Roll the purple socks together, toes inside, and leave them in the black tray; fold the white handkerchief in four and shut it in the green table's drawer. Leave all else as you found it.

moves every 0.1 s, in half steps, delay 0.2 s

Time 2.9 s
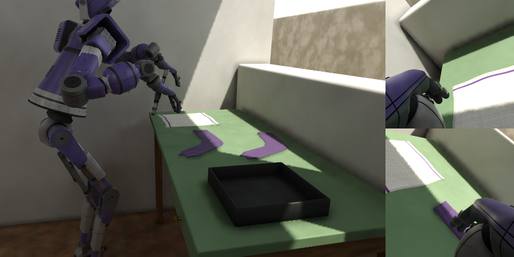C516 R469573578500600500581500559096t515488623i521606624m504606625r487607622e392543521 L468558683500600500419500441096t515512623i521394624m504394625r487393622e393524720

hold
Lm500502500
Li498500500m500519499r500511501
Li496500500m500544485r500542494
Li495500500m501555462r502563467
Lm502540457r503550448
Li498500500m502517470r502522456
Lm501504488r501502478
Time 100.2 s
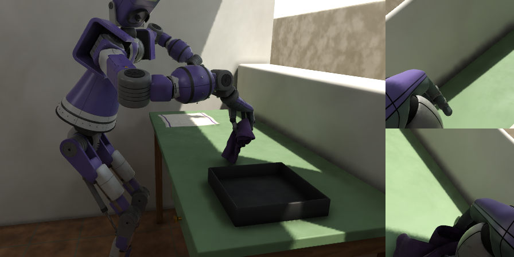C516 R544576512511599488580499560010t516536623i521561625m504562625r487558622e458531462 L531573684503600500401503488023t515480624i515427625m506457574r490459566e443487699

R501488496467500477500t500508497i500493498m500497499
R501490496467500477500t500507498r500498500
R501490496467500477500t500506498i500494498
R501490496467500477500
R501490496467500477500
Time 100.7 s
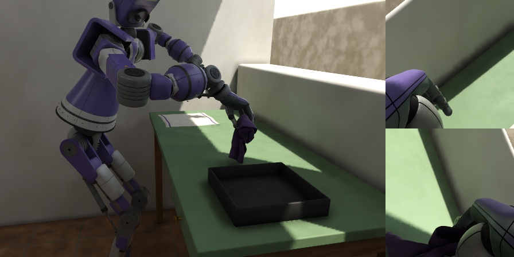C516 R545573510530587461580499560011t516535624i521561625m504562625r487557622e457531462 L531573684503600500401503488023t515480624i515427625m506457574r490459566e443487699

R501492494467500477500
R503492495469500477500
R503492497471500478500
R500494498481500487500
R500496500491500494500
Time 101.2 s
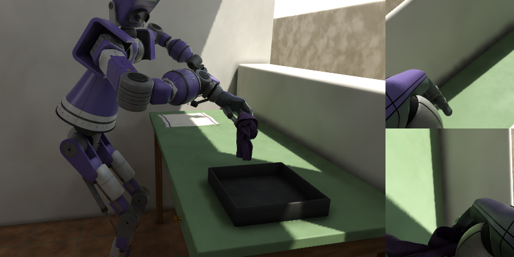C516 R546570508544568441580500560011t515535624i522561625m504562625r487556622e458534464 L531573684503600500401503488023t515480624i515427625m506457574r490459566e443487699

R500500498
hold
hold
hold
hold
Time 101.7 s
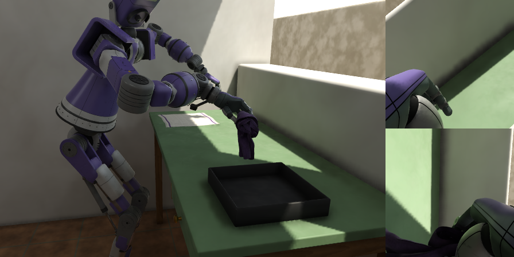C516 R546569507547562437580500560011t515535624i522561625m504562625r487556622e458535464 L531573684503600501401503488023t515480624i515427625m506457574r490459566e443487699

hold
hold
hold
hold
hold
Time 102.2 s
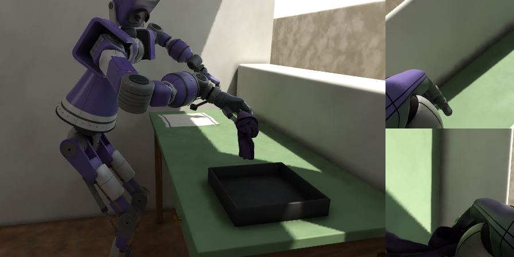C516 R546569507547562437580500560011t515535624i522561625m504562625r487556622e458535464 L531573684503600500401503488023t515480624i515427625m506457574r490459566e443487699

hold
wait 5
R510470468
R521440433
R530432409500502500500
R528454406502502499500e472454474
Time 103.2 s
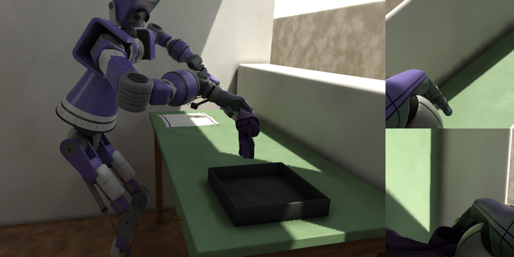C516 R547565503547562437580500560011t515535624i522561625m504562625r487556622e458534463 L531573684503600500401503488023t515480624i515427625m506457574r490459566e443487699

R533474397503504497500
R534490393505506497500
R537500388505508497500
R537502390505508497500
R532508399505506497500
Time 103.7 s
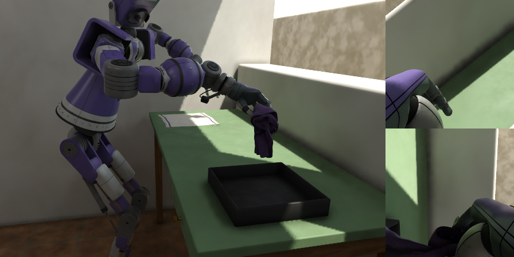C516 R556557478545563437582498557011t515535624i522561625m504562625r487556622e450524457 L531573684503600500401503488023t515480624i515427625m506457574r490459566e443487699

R528516408507506496500
R519538433508504492500
R510558459511502490500t501508498
R499570481513500489500
R488572489513498491500
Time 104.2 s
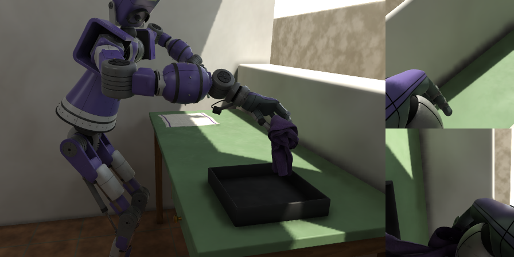C516 R563562455545565439585491552011t515535624i522561625m504562625r487556622e449524456 L531573684503600500401503488023t515480624i515427625m506457574r490459566e443487699

R475564485510498492500
R464552478507500496500t501507498
R458546473504500499500t500506498
R456544472504500501500i499496499
R456542472501500504500
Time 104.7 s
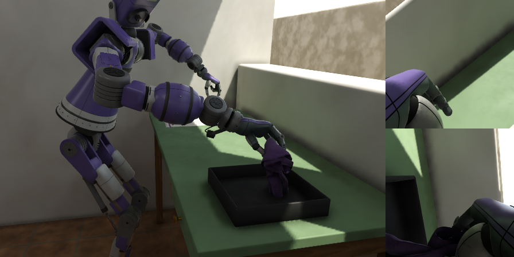C516 R557578451549567445584481551011t515535624i522561625m504562625r487556622e444530456 L531573684503600500401503488023t515480624i515427625m506457574r490459566e443487699

R456540472499500506500i499495499
R456538472498500508500t501507498
R458534473498500510500
R464528478495500513500
R470520482492500514500t501506499m500498500
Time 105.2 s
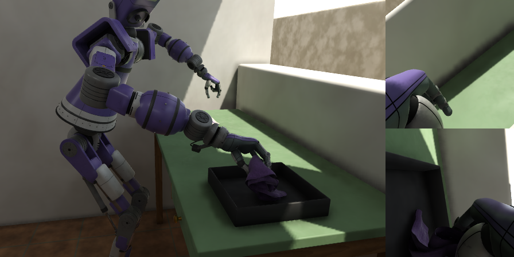C516 R546589443546569445584485552012t515535624i521561626m504562625r487556622e436530454 L531573684503600500401503488023t515480624i515427625m506457574r490459566e443487699

R477512486490500516500t501505499i500496499
R480508489490500516500
R489504495493500511500t500505499
Rt500504499i500497499
R498500500500500502500t500503499
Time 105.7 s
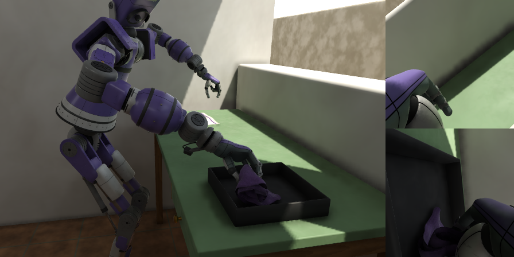C516 R539593439537570440585500552012t515534624i521561626m504562626r487556622e434525453 L531573684503600500401503488023t515480624i515427625m506457574r490459566e443487699

R500500500
Rt500503499m500499499
Rt500503500
Ri500498500
hold
Ri500498499
Ri500497499r501499500
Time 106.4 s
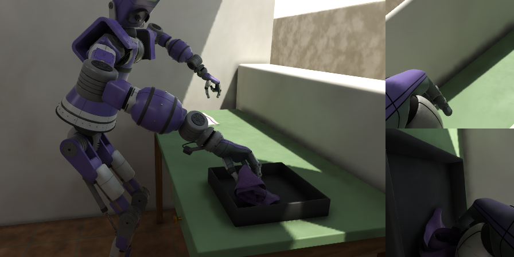C516 R539593439537571439585501552014t515533625i521561626m503562625r487556622e435525453 L531573684503600500401503488023t515480624i515427625m506457574r490459566e443487699

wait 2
Rr500499500
R504498501497500505500
R511498505490500516500e526490503
R516496508482500528500e542492507
R517496513479500534500
R517498515478500536500
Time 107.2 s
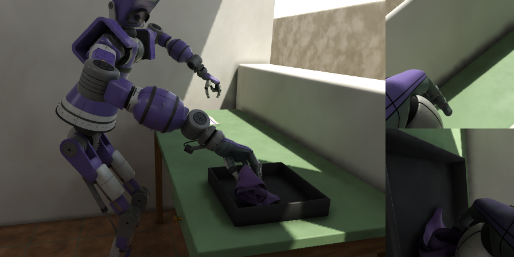C516 R539593439533570437585506552013t515533625i521561626m504562625r488555622e437524453 L531573684503600501401503488023t515480624i515427625m506457574r490459566e443487699

R519498513479500534500
R518502511481500534500
R520504511481500534500
R520506511479500534500
R520506511479500532500
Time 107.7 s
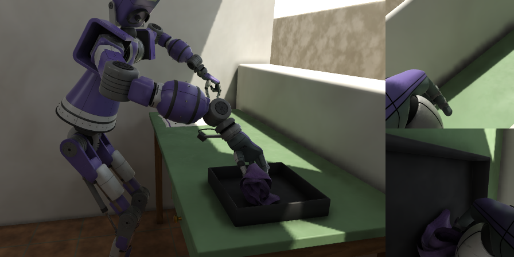C516 R543592442513565425578540548013t516533625i521561626m503561625r488555622e450526457 L531573684503600501401503488023t515480624i515427625m506457574r490459566e443487699

R519508513479500532500
R519506513479500532500
R517508513479500532500
R518508511479500532500
R516506510482500528500
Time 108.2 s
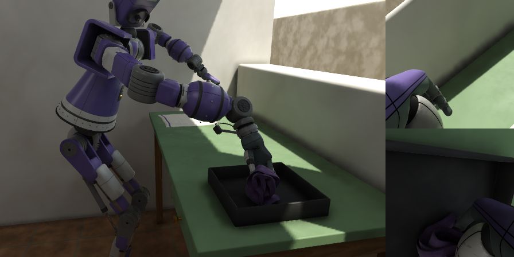C516 R547594444496551414561569538013t516533625i521561626m503561625r488555622e467529468 L531573684503600501401503488023t515480624i515427625m506457574r490459566e443487699

R511502507490500516500
hold
hold
R498500500
hold
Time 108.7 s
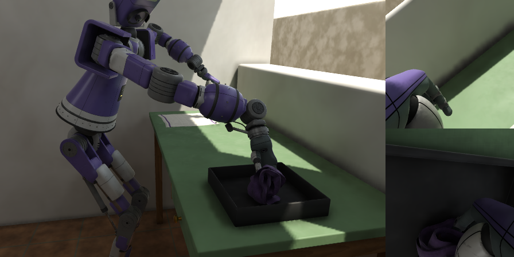C516 R550594446487539409547583529013t516533625i521561626m503561625r488555622e478531478 L531573684503600500401503488023t515480624i515427625m506457574r490459566e443487699

hold
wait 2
R502500500t499503499
R503500503t499502499i500499499r500502500
R503498505t499498499i500502499m500502500r500508500
R503498503m500501500
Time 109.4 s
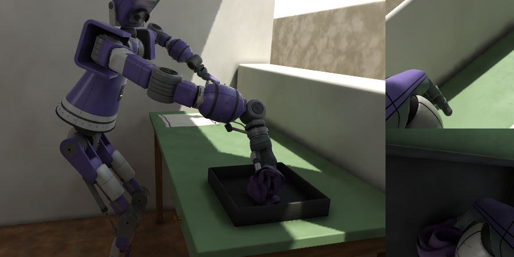C516 R550594446487539409547583529013t516533625i521561626m503561625r488555622e478531478 L531573684503600500401503488023t515480624i515427625m506457574r490459566e443487699

R503498503t499494499i500506500m501506500r500509500
Rt500497500i499504500m501503500r500505500
R503498505t500493500i500506500m500505500r500507500
R503498505t500497500i500502500r500504500
R506492516t500496500i500504500m500505500r500505500
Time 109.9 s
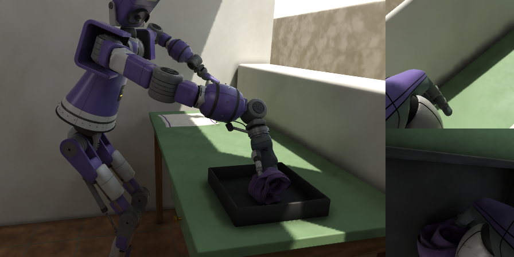C516 R551594447487539409547583529024t515527624i521567625m504566625r488566622e479531479 L531573684503600500401503488023t515480624i515427625m506457574r490459566e443487699

R508484527i500502500m500503500
R509480535t500496500i500504500m500504500r500504500
R508480535m500502500
R508478535t500496500i500504500m500504500r500504500
R508474535502502499500e509482504
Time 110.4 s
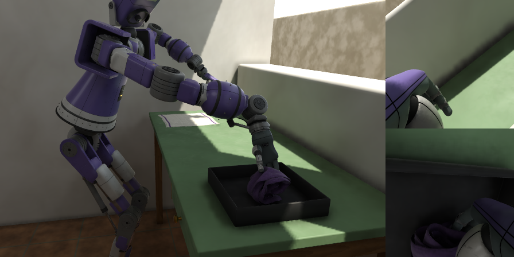C516 R552591452488539409547583529034t515522624i521572625m504572625r488572622e480530480 L531573684503600501401503488023t515480624i515427625m506457574r490459566e443487699

R506462533510506492500m500502500
R503450528523512483500
R498450516528516478500
R495456505530516479500
R494468492532516481500
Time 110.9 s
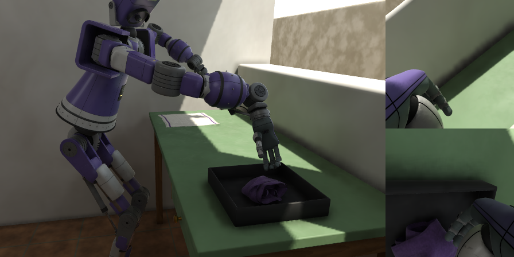C516 R554583461487547413553578533042t515519624i521575625m504576625r488576622e480525478 L531573684503600500401503488023t515480624i515427625m506457574r490459566e443487699

R492476482531516483500
R490482475531516483500
R489484472531516483500
R487488472533516484500
R487488470533516484500
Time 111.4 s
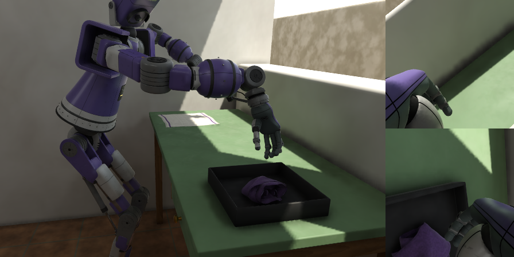C516 R552576459485571431571556543042t515519624i521575625m504576625r488576622e472522469 L531573684503600500401503488023t515480624i515427625m506457574r490459566e443487699

R487488470531514483500
R487486470531516483500
R487488472531516483500
R489488472531516483500
R487488470532516481500
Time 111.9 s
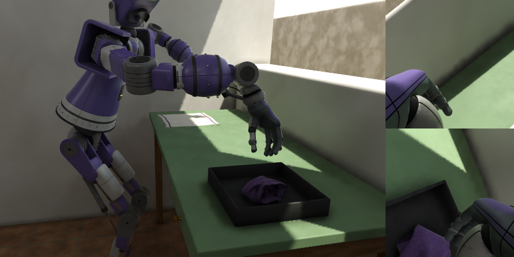C516 R549573453489589456583532545042t515518624i521575625m504576625r488576622e462522462 L531573684503600500401503488023t515480624i515427625m506457574r490459566e443487699

R487488470531514483500
R485490469533514484500
R487490472533516484500
R487490470531516483500
R487490472529514483500
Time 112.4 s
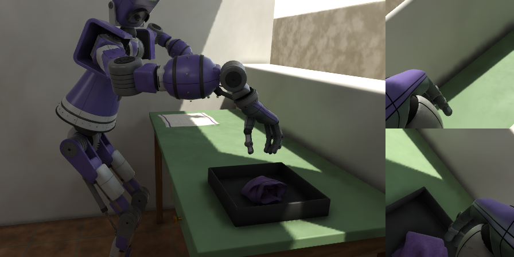C516 R546570446500599484592507539042t515518624i521575625m504576625r488576622e454522458 L531573684503600500401503488023t515480624i515427625m506457574r490459566e443487699

R490494481519510489500
Re493494496
hold
hold
hold
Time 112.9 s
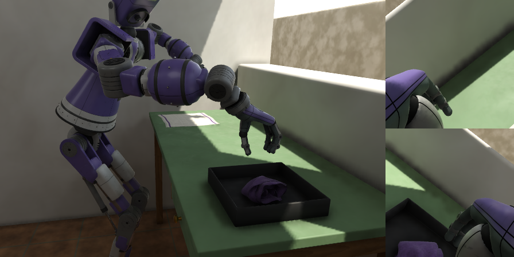C516 R544568442510599503595490529042t515518624i521575625m504576625r488576622e448523456 L531573684503600500401503488023t515480624i515427625m506457574r490459566e443487699

hold
Rt500497501i499504501m500496498r500499499
Rt500487502i498514502m501480487r500486493
Rt500477500i496522500m501473471r501469477
Rt500475498i495523497m502475457r502468458
Rt500482497i496516497r504482455
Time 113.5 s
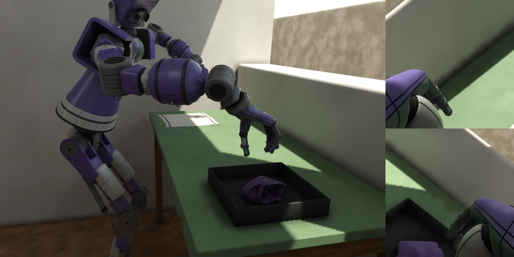C516 R544568442510599503595490529048t515510626i520585627m505562617r487566617e448522456 L531573684503600500401503488023t515480624i515427625m506457574r490459566e443487699

Rm501496484
Rm500499494r500499488
Rm500500495r500500496
Rr500500498
hold
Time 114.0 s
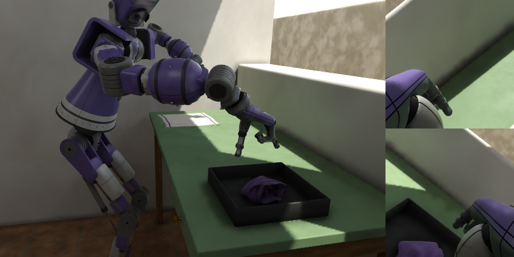C516 R544568442510599503595490529071t515488623i515606624m506543577r490540568e448522456 L531573684503600500401503488023t515480624i515427625m506457574r490459566e443487699

hold
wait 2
R495506544500502502500t500508502i500491502 L495534470499508504500t500501500i500499500
R489512590500506502500t500514502i500485502 L489568437499516510500
R487516616499506504500t500515501i500484501 L485588422499520512500
R487514614501506504500t500511500i500488500 L487578429499520510500
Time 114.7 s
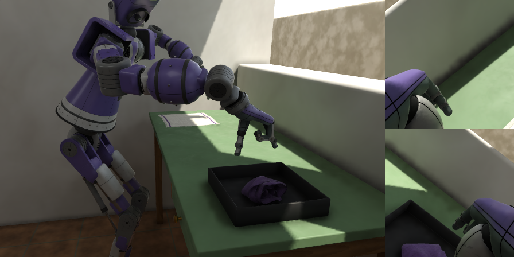C516 R543570450509600502596491527060t515495625i515597626m506543574r490540566e444522454 L530580677500600500400500493024t515480624i515426625m506457574r490459566e445494700

R488516612501506502500t500509500i500489500 L492552452500514506500
R486516612501506502500t500511500i500488500
R486514612501506502500t500511500i500490500 L500500498500500500500
R486514612501506504500t500509500i500495500e517510506
R488514612501506504500t500499500i500497500e527514509 L500500500
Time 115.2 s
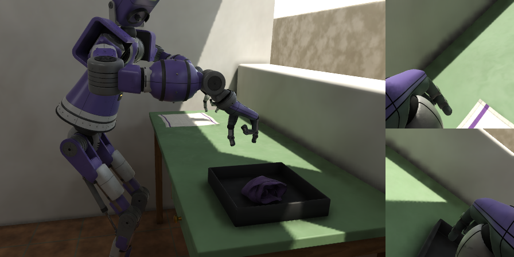C516 R540573476507600501597493522034t515512625i515578626m506543574r490540566e441521454 L528590668495600501400495503024t515481624i515426625m506457574r490459566e444513701

R488514612501506504500t501504499i501492499m500500499r500500498
R488516611501508504500t501503500i500499500m500501500r500499500
R488514611500508502500t500504499i500497499r500499500
R488516612500506502500i499503500r500500501
R487516614501506504500
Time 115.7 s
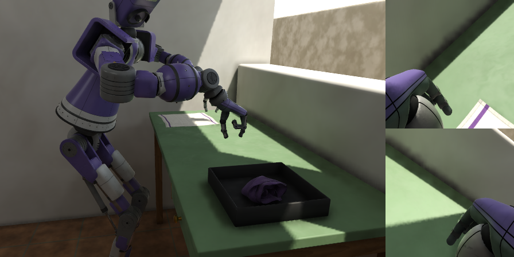C516 R537577505504600501599496517024t515519624i516572625m506543574r490540566e448526457 L528590668495600500400495503024t515481624i515426625m506457574r490459566e444513701

R486516610501506504500
R485514614499506504500e564540556
R487514614499506504500e566538565
R488514612500506502500e564538572
R488516612500506502500e560540581
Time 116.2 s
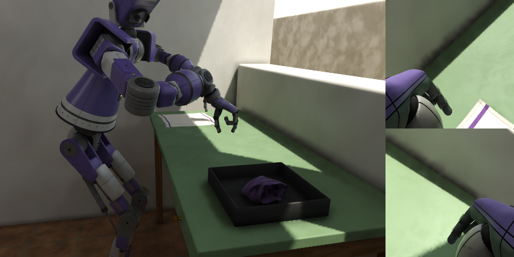C516 R533581534501600501599499511024t515520624i515574625m506544574r490540566e462538468 L528590667495600500400495502024t515481624i515426625m506457574r490459566e444513701

R488516612499506504500e556536587
R487514614499506504500e554532595
R486516610499506504500e545528596
R486516612500506502500e540526601
R487514614501506502500e535522606
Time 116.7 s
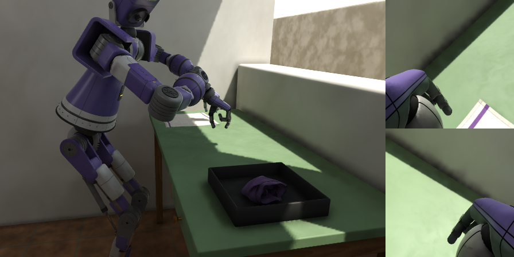C516 R530585563498600500600502505024t515520624i515574625m506544574r490540566e477547489 L528590668495600500400495502024t515481624i515426625m506457574r490459566e444513701

R487514614501506502500e530518609
R488514612500506502500e522512609
R486516610499506504500e513508611
R488514604499506504500e506504605
R491508566e501500566
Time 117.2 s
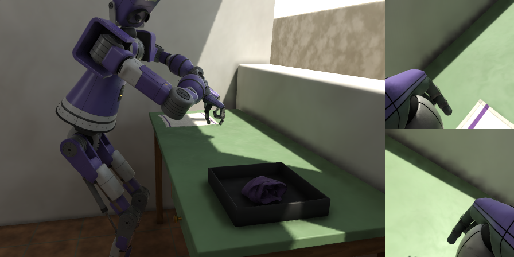C516 R526588592496600500600504500024t515520624i515574625m506544574r490540566e486552516 L528590668495600500400495502024t515481624i515426625m506457574r490459566e444513701

R498502524
hold
hold
R500500500 B499501501
B497504510
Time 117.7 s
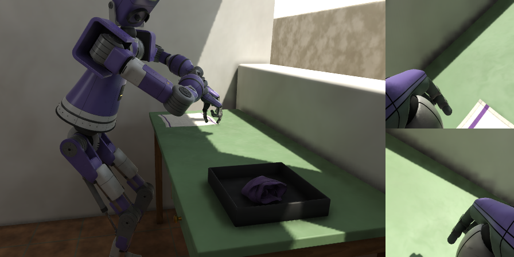C516 R525590603494600500600506497024t515520624i515574625m506544574r490540566e487552531 L528590667495600500400495502024t515481624i515426625m506457574r490459566e444513701

B492509526
B487515545
B482520558
B480523565
B480523566
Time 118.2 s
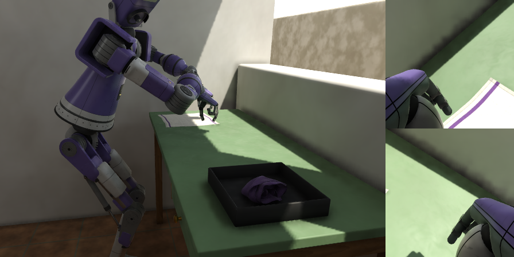C516 R519590617494600500600506506024t515520624i515574625m506544574r490540566e487552539 L516590682495600500400495494024t515481624i515426625m506457574r490459566e433513707

B482520558
B486515545
B492509526
hold
hold
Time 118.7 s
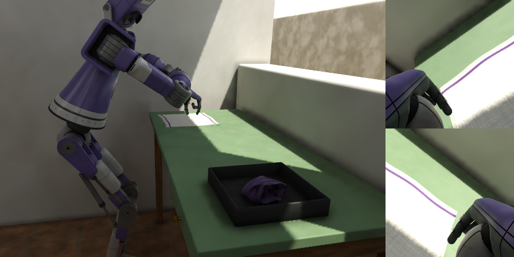C516 R499590649495600498596506526024t515520624i515574625m506544574r490540566e484552567 L484590711495600498404495474024t515481624i515426625m506457574r490459566e397513719

hold
hold
hold
hold
hold
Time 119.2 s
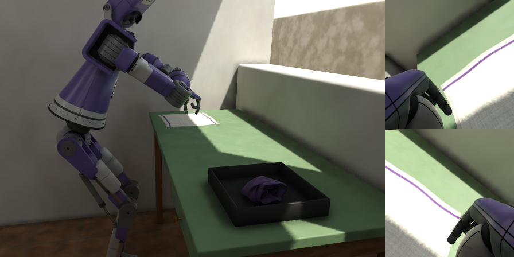C516 R499590649494600498596506527024t515520624i515574625m506544574r490540566e484552569 L484590712495600499404495473024t515481624i515426625m506457574r490459566e394513720

R502534499501500494500 L502534499501500494500
R505568497503500488500 L503564497503500488500
R503574497502500490500 L501572494
R502554499 L502554499
R500534498 L502534500
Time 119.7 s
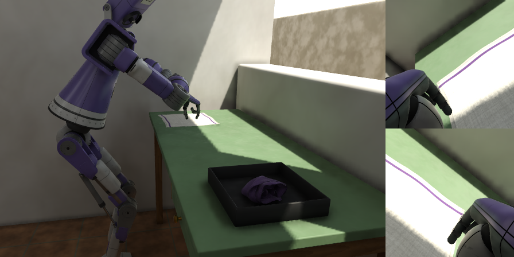C516 R500599649499600499596501527024t515520624i515574625m506544574r490540566e482555567 L484598711499600500404499474024t515481624i515426625m506457574r490459566e393519719

R500522498 L500522500
L500510500
R500506500t500500501
Lt501500500i500499500
Rt500501501i500498501 Lt501497500i500501500
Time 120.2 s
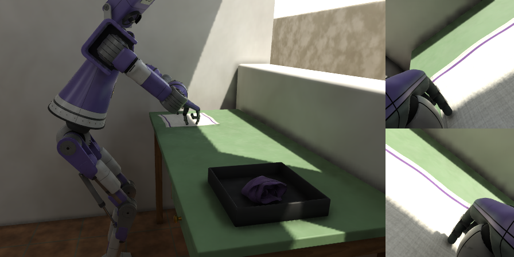C516 R500604649500600500596500527024t515520624i515574625m506544574r490540566e480558566 L485604711500600500404500473024t514481624i515427625m506457574r490459566e392528717

Rt501503500i501497500 Lt501495500i501504500m500500499
Rt501509498i501490498m500500498r500500497 Lt501489499i501509499m500500497r500500497
Rt502515497i502485497m500500497 Lt502485497i502514497
Rm500500497r500500497 Lt501486497i501513497m500500497r500500497
Rt501510498i501492498m500500497r500500497 Lt501489498i501509498m500500497r500500497
Ri500496499m500500497r500500497 L500504500t500495500i500504500m500500497
Rt500505499i500496499m500500497r500500497 Lt500495500i500504500m500500497r500500497
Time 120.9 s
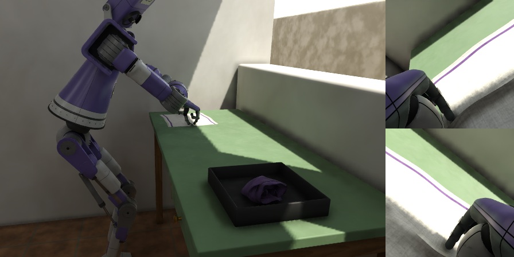C516 R500605649500600500596500527005t516532622i517561623m506544571r490540563e480558566 L484605711500600500404500473005t516468622i517439623m507457571r490459563e392528717

Rt500504500i500496500m500500497r500501497 Lm500500497r500500497
Rt500504500i500496500m500500497 Lt500494499i500505499m500500497
Rt500504499i500496499m500500497r500501497 L500504500t500497499i500502500m500500497r500499497
Rt500506499i501495499m500500497 Lt501494498i501504499
Ri501495499m500501498r500501498 Lt501494499m500499498
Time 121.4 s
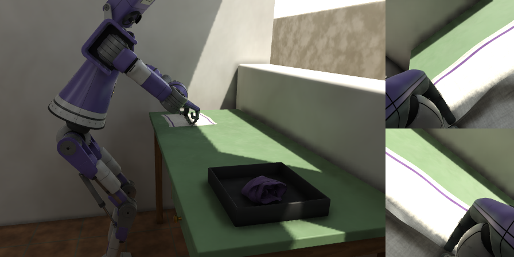C516 R500605649500600500596500527000t516538621i517556623m506544566r490541559e480558566 L484605711500600500404500473000t516462622i517445622m507457566r490459559e392528717

R500502502i501495499m500501498 Lt501493498i501505498r500499499
Rt500506498i501494498r500501499 Li501506498m500499499
Rt500507498i501493498 Lt501493498r500499499
hold
Lt501492498i501507498
Rt500508498
Ri501492498
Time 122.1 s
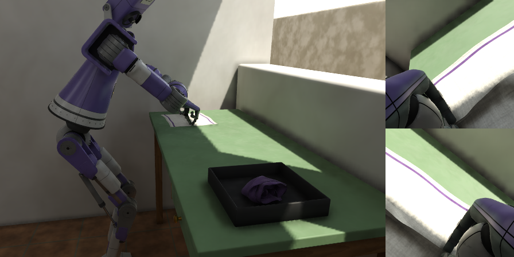C516 R500605649500600500596500527000t516540622i517554623m506545562r490543556e480558567 L484605711500600500404500473000t516461623i517446623m507455563r490457555e392528717

Lt501491497i501508497
R501498502t500508497i501492497 L500498498
R501488502t500510497i501491496e508490502 L501488496
R501466504e514484503 L501466496
R499440504e517478506 L501440496
R498440501t501509497e513480505 L499442498
R498466501 L500468498
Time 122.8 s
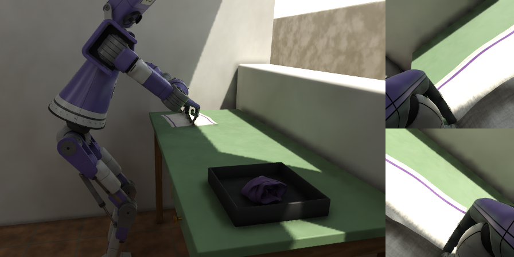C516 R500600650500600500596500527000t516540623i516554624m506545562r490543556e481557567 L485600711500600500404500473000t516460623i517446623m507455563r490457555e392525718

L500492500
hold
hold
hold
hold
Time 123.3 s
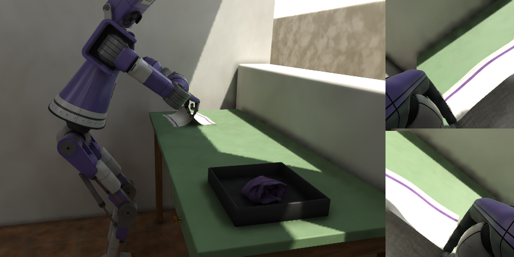C516 R500594650500600500596500527000t516540623i516554624m506545562r490543556e483554568 L485594710500600500404500473000t516460623i517446623m507455563r490457555e393517719

R527462501501502494500 L526462503501502494500
R553424501502506490500 L553424503502506490500
R568402501503508488500 L569402503503508488500
R567410503502508490500e530448510 L569410503502508490500
R571426504503506488500 L573426504503506488500
R580444502503504488500 L579444506503504488500
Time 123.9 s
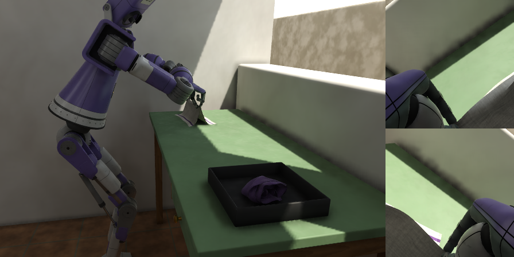C516 R512577651507600501597493522000t516540623i516555624m506545562r490543556e488546570 L497577711507600502403507478000t516460623i517446623m507455563r490457555e396522719

R586464502502502490500 L585464505502502490500
R592476503502502490500 L594476506502500490500
R594486504502500490500e512472503 L596486504502500490500
R594488504503500488500e511472505 L594488506502500490500
R595488502503500488500e510470509 L594488506503500488500
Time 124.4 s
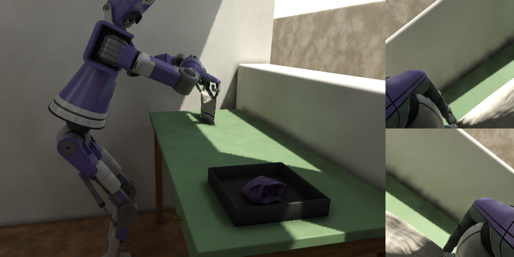C516 R532568651515599503597485520000t516540623i516555624m506545562r490543556e491539571 L517568713515599503403515480000t516460623i517446623m507455563r490457555e411536715

R588492502503500488500e512462509 L590490505503500488500
R554506499502500490500e508476500 L567500503502498490500
R512522495502500492500 L533514500502498492500
R470540490501498494500 L489532495502500492500
R445546488501500494500 L453544490501500494500
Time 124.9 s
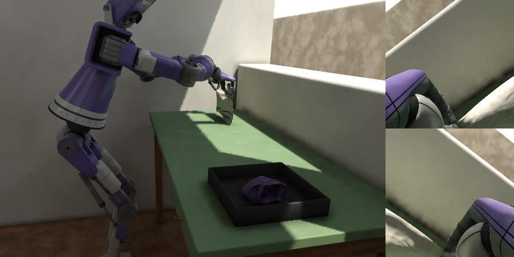C516 R552567652523597504595477520000t516540623i516555624m506545562r490543556e494531572 L538566713522597504405523480000t516460623i517446623m507455563r490457555e431542707

R433552487501500496500 L437550490501500496500
R433552487501500496500 L433552487501500496500
R431554486501500494500e486540476 L431554486501500494500
R427556485501500494500e485540478 L427556485501500494500
R425554485501500494500e478544482 L427554485502500492500
